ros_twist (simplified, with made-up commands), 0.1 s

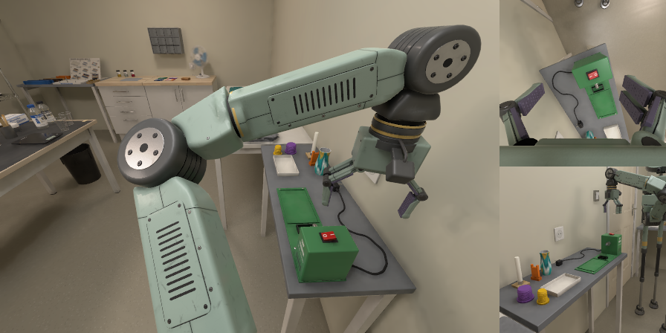R 568 -82 276, 0 0 -100, 0 100 0, 120. Base. Head 19 33. Camera 240 30 542, 79 28 -54, 33 -94 0

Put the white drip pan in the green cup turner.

twist: {linear: {x: 0.000, y: 0.000, z: 0.000}, angular: {x: 0.00, y: 0.00, z: 0.00}}
gripper: {position: 0.120}
cmd_vel: {linear: {x: 0.034, y: 0.166}, angular: {z: -0.17}}
head: {pan: 0.00, tilt: 0.00}
